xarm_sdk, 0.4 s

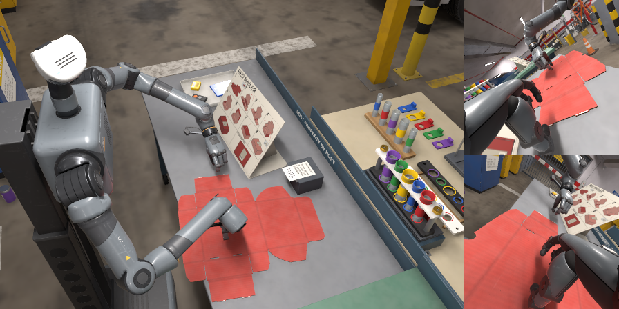R 470 -96 41, -7 1 -100, 15 99 0, 39, tips 17 9 116, 27 84 117, 6 44 75, -13 40 66. L 491 202 45, 9 -33 -94, -22 91 -34, 30, tips 17 -15 108, 27 -78 109, 6 -44 75, -13 -40 67. Base. Camera 328 -996 1353, 13 69 -71, 98 -19 0
right.set_servo_cartesian([470.4, -96.2, 40.8, 180.0, -3.8, 171.1])
right.set_gripper_position(346)
right.move_thumb(17.1, 8.6, 115.5)
right.move_index(27.2, 84.3, 117.1)
right.move_middle(5.6, 43.9, 74.8)
right.move_ring(-13.1, 39.9, 66.4)
left.set_servo_cartesian([491.3, 202.3, 44.6, -159.8, 0.2, -166.2])
left.set_gripper_position(263)
left.move_thumb(17.4, -14.8, 108.1)
left.move_index(26.8, -78.1, 109.2)
left.move_middle(5.6, -43.9, 74.9)
left.move_ring(-13.1, -40.1, 66.7)
base.move(0.0, 0.0, 0.0)

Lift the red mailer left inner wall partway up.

right.set_servo_cartesian([470.5, -99.1, 35.0, 179.9, -3.8, 171.6])
right.move_thumb(17.2, 8.5, 115.5)
right.move_index(27.5, 84.2, 117.2)
right.move_middle(5.6, 44.0, 75.4)
right.move_ring(-13.1, 40.1, 65.7)
left.set_servo_cartesian([488.3, 199.4, 38.6, -159.8, 0.2, -165.7])
left.move_thumb(16.8, -14.9, 108.3)
left.move_index(26.3, -78.3, 109.2)
left.move_middle(5.6, -43.9, 75.0)
left.move_ring(-13.1, -40.9, 66.2)
